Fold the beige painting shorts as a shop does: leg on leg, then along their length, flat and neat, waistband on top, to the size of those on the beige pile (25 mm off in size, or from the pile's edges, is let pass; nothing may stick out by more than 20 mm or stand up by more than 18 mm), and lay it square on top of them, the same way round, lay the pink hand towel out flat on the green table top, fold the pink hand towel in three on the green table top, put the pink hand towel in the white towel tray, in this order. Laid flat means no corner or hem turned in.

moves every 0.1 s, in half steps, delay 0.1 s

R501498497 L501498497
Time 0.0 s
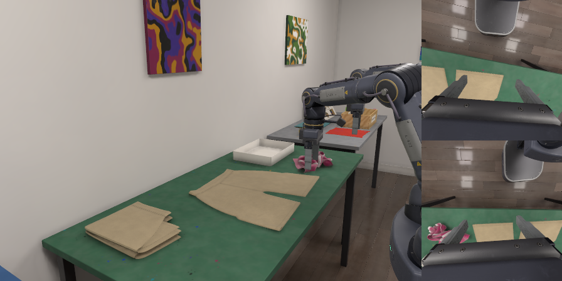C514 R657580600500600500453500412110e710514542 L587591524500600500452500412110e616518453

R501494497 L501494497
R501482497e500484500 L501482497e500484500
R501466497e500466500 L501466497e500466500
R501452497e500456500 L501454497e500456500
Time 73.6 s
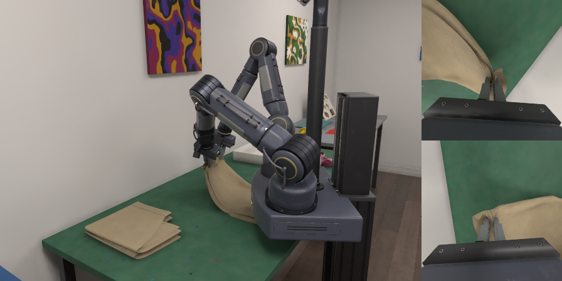C514 R507616630483596522584525452009e555492605 L495618606504586551416475548007e497525510

R505486496 L504488494
R503494497501500502500 L503496497
hold
hold
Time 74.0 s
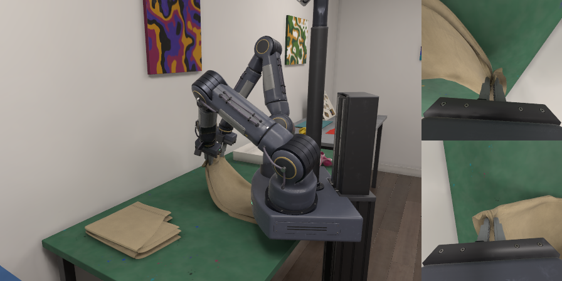C514 R508613629481596522584528452009e560491604 L496615605502585552417473548007e499522509

hold
R503488497 L504488498
R505478496501500502500 L505476496501500502500
R507466495503500503500 L507464495502500506500
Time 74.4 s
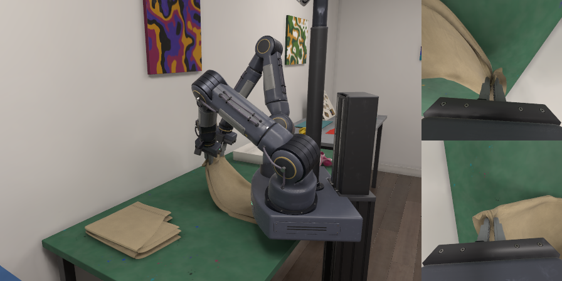C514 R508612629481596522584528453009e561491603 L496613605502585552417473548007e499522508

R508456492504498505500 L506454493504500505500
R508446492503498507500 L506444493504498505500
R505440491503498507500 L507438491503498507500
R504438489505498507500 L507434491503498507500
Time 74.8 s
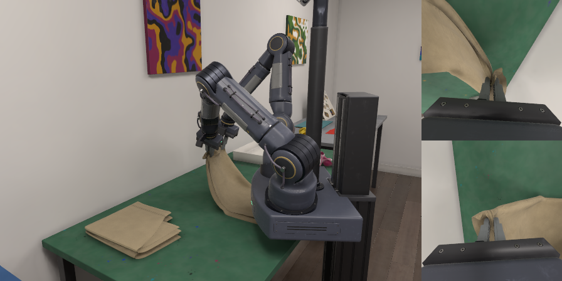C514 R510602628477594524583532454009e573489600 L497603604499584554417468547007e502516505

R504438489505498507500 L504436489505498507500
R502438490503500507500 L502436488505498507500
R500438489503500507500 L503436488505500507500
R500438489505498507500 L504438489505500507500
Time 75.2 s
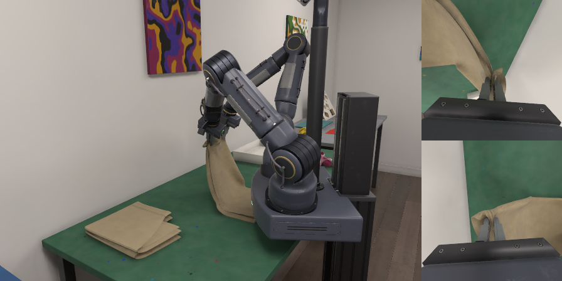C514 R510589626472592527581538456009e588490595 L497589602494582557419463545007e508507500

R500438489505498507500 L500438489503498507500
R498440490505498507500 L500438489503498507500
R495438489503498507500 L498434490505498507500
R495436489502496506500 L497434488505496507500
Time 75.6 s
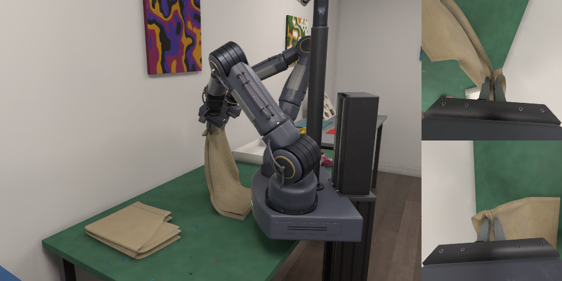C514 R509576624467590530580543458009e599493593 L497576601489580559420458543007e512502494

R495434489502494506500 L496432486502492506500
R492430486502492506500 L496430486502492506500
R489428485502490504500 L494428485502492506500
R485426485502490504500 L492426482502490506500
